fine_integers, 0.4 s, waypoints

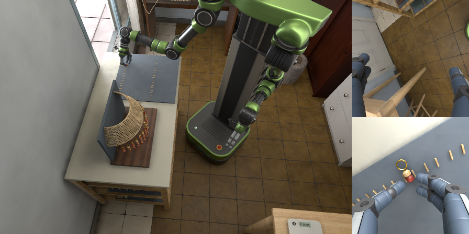R 360 -688 39, 0 1 -100, -96 -28 0, 17, tips 0 -17 145, 12 18 147, -12 16 146. L 300 251 22, 52 7 -85, -84 -11 -53, 126, tips 0 75 145, 12 -74 147, -12 -74 146. Base. Camera 974 427 1340, -36 -35 -86, -70 71 0
36045,-68766,3898,-25124,18783,48,1747,0,-1749,14517,1152,1767,14715,-1151,1648,14615,29985,25144,2217,-20159,17601,-5017,12610,0,7517,14544,1151,-7401,14659,-1152,-7385,14642,0,0,0

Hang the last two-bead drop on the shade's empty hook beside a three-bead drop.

36055,-68710,2511,-25141,18764,39,1760,0,-1773,14524,1152,1739,14707,-1151,1679,14625,29973,25154,2217,-20173,17605,-5029,12610,0,7517,14543,1152,-7399,14660,-1152,-7382,14640,9,4,-1
